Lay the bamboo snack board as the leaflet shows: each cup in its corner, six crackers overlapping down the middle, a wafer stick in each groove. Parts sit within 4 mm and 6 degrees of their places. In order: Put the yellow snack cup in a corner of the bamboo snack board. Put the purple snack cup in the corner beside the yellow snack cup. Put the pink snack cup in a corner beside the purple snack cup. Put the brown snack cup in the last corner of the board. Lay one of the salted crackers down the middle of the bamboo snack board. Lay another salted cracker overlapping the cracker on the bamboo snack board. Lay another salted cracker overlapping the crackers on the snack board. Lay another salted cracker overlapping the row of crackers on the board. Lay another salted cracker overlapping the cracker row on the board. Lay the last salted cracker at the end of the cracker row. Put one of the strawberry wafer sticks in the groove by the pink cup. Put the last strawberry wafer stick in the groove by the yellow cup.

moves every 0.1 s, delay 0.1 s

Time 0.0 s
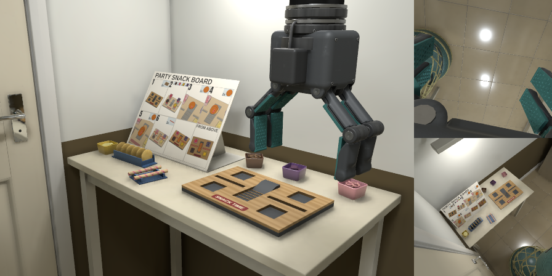C516 R528539355500600499561500421112e440408387

hold
B503500506
B511500521
R501500503 B520501538
B525501550
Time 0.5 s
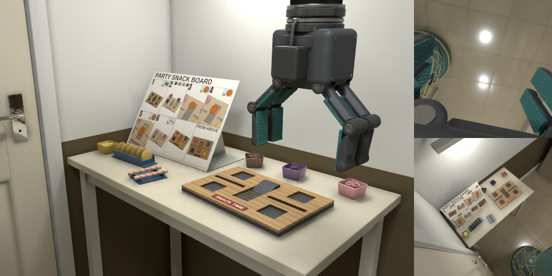C516 R531539364500600500565500424112e441408391

R501501505 B527501551
B524501546
B516501532
R498499497 B508500514
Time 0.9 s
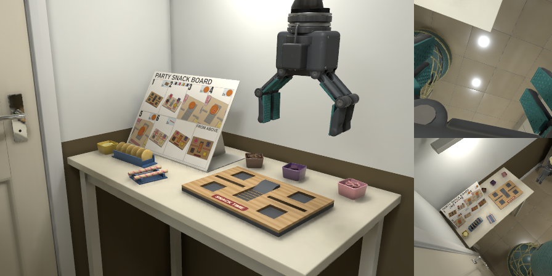C516 R538540400500600499575500434112e444408413

R499499496
hold
hold
hold
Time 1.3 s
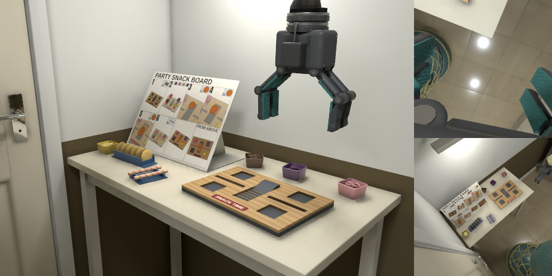C516 R538539401500600500576500435112e445408416

hold
hold
hold
hold
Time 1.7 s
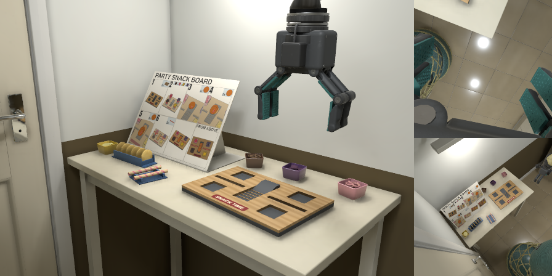C516 R538539402500600499576500435112e445408416

R498500503500499500464
R489504514500497500500
R479508527501493499500
R471511540501490499500e477499509
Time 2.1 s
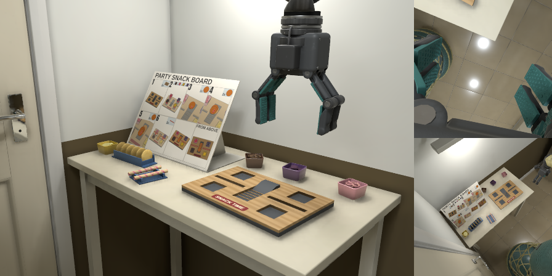C516 R535541406500600500578500437089e444408417

R465512547501488499500e474500512
R463514550502487499500e474500511
R463514548502488499500e479498505
R463514549502488500500e487494493
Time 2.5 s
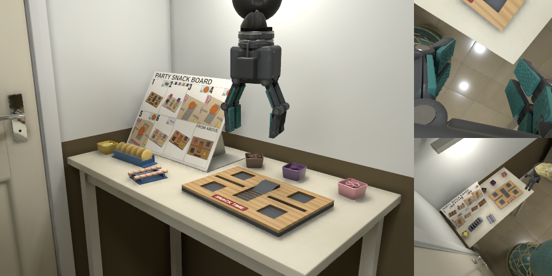C516 R520547426502600501588499453076e433408422

R463514549503487500500e492494491
R463514549503487500500e498494490
R462514551503487500500
R463514551503487500500e503498497
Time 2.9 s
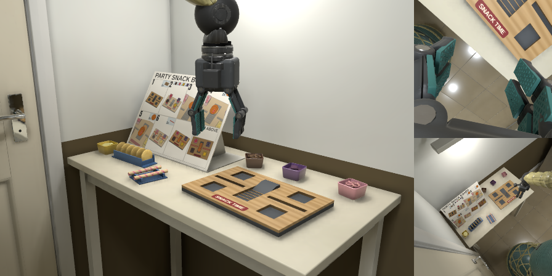C516 R504554447502600504596499471076e427406420

R463514550503487500500e505501500
R463513550503487501500e509502500
R463513550503487501500e509504504
R463514550503487500500e508507509
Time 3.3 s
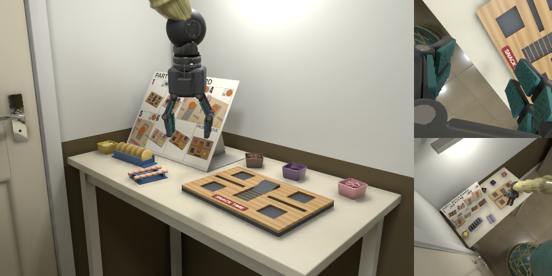C516 R487560469501600507600499490076e427407422

R463515550503488500500e510509511
R463514550503488501500e508511515
R464514550503487501500e510512516
R464514550503487501500e517514514
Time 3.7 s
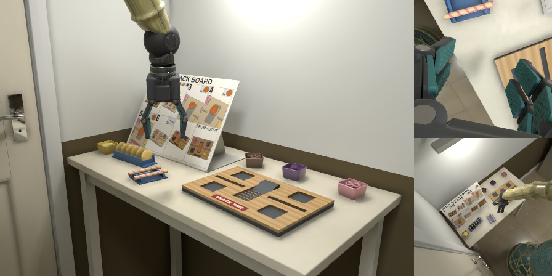C516 R471567491500600510600499510076e429411428

R464514549502487501500e520516515
R464514550502487501500e520518518
R464514550503488501500e516520521
R463514551503488501500e515523522
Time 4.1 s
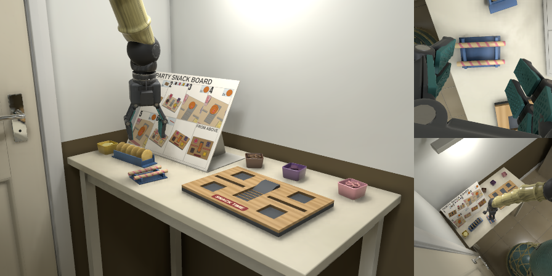C516 R454573513496599511596500529076e434419436

R464514550503487501500e513526523
R465514549503487501500e512528524
R465514549503488501500e507529527
R464515550503488501500e508533527
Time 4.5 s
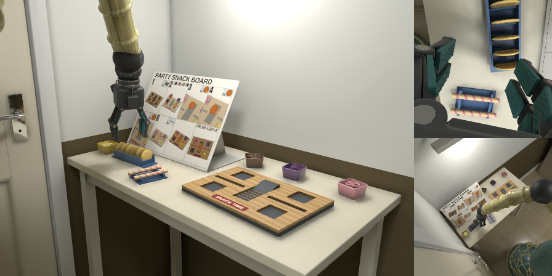C516 R438580534493599513588500547076e438430447

R464515550502487501500e514538527
R465515549502487501500e517542526
R467514548503488501500e516544525
R471513542502490501500e514542522
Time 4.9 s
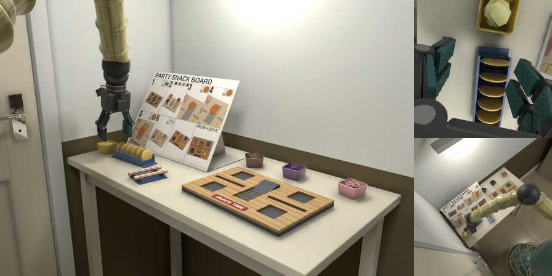C516 R421587556489598513577500564076e443446459

R477510533502492501500e513536517
R488505519e510522509
Re505507502
R502499500
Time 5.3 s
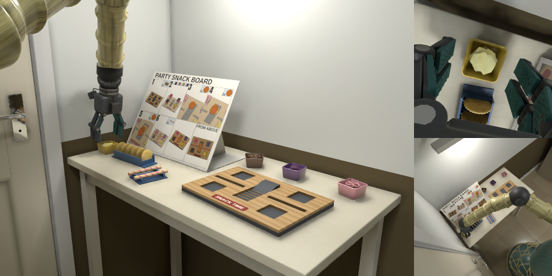C516 R413590568486598513570500571076e447461467

hold
hold
hold
hold
